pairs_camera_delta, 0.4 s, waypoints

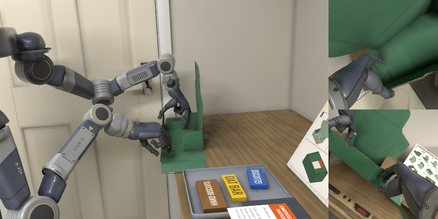R -13 130 1000, 39 80 46, 87 -48 8, 14, tips 15 32 125, 24 61 125, 6 61 125, -10 40 66, -21 39 59. L 35 46 1262, -38 86 35, -92 -33 -19, 96, tips 17 8 122, 23 -98 126, 6 -107 125, -10 -40 66, -21 -39 60. Base. Camera 1247, -6 -96 -27

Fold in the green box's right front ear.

R: position x=+29 y=-17 z=+16 rotation rx=-1.6 ry=-12.7 rz=+9.6 thumb thumb_x=-1 thumb_y=+0 thumb_z=+0 index index_x=+0 index_y=-1 index_z=+0 middle middle_x=+0 middle_y=+1 middle_z=+0 little little_x=+0 little_y=-1 little_z=+0 | L: position x=-1 y=+12 z=+2 rotation rx=+0.4 ry=+0.2 rz=+2.2 grip=+1 thumb thumb_x=+1 thumb_y=+0 thumb_z=+0 index index_x=-5 index_y=+1 index_z=+0 middle middle_x=+2 middle_y=-18 middle_z=-3 little little_x=+0 little_y=+0 little_z=+0 | base forward=+0 left=+0 turn_left=+0.0
